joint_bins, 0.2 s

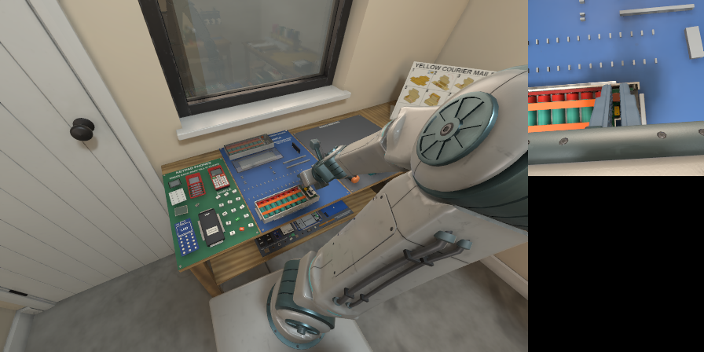R joints 129 13 92 141 29 17 -71, 385 -189 62, 53 4 -85, 8 -100 1, 9. Torso joints 356. Base. Camera -2 120 585, 64 -25 -72, -37 -93 0

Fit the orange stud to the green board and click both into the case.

117 130 117 129 127 125 128 0 128 128 128 128
